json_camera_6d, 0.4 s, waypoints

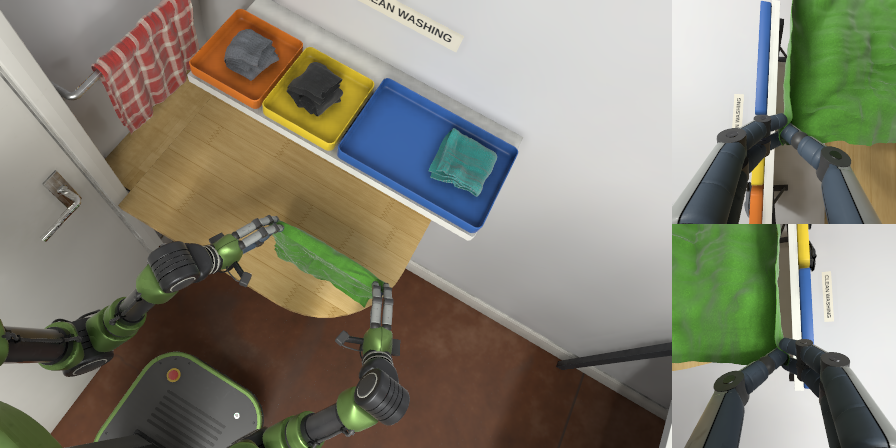R 93 140 1001, 9 -88 47, 12 -46 -88, 0, tips 0 -5 146, 12 4 147, -12 3 147. L -134 6 1023, 80 -46 39, -20 41 89, 0, tips 0 4 147, 12 -5 147, -12 -5 148. Base. Camera 1284, 11 -36 -93
{"right": {"position": [0.093, 0.140, 1.001], "rotation": [-0.989, -0.138, -0.061, 0.118, -0.456, -0.882], "gripper": 0.000, "thumb": [0.000, -0.005, 0.146], "index": [0.012, 0.004, 0.147], "middle": [-0.012, 0.003, 0.147]}, "left": {"position": [-0.134, 0.006, 1.023], "rotation": [0.566, 0.791, -0.232, -0.204, 0.408, 0.890], "gripper": 0.000, "thumb": [0.000, 0.004, 0.147], "index": [0.012, -0.005, 0.147], "middle": [-0.012, -0.005, 0.148]}, "base": [0.000, 0.000, 0.000]}

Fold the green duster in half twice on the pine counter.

{"right": {"position": [0.094, 0.141, 1.000], "rotation": [-0.988, -0.141, -0.059, 0.117, -0.455, -0.883], "gripper": 0.000, "thumb": [0.000, 0.012, 0.137], "index": [0.012, -0.010, 0.140], "middle": [-0.012, -0.010, 0.140]}, "left": {"position": [-0.133, 0.007, 1.022], "rotation": [0.564, 0.792, -0.234, -0.204, 0.407, 0.890], "gripper": 0.000, "thumb": [0.000, -0.015, 0.136], "index": [0.012, 0.010, 0.140], "middle": [-0.012, 0.012, 0.140]}, "base": [0.000, 0.000, 0.000]}
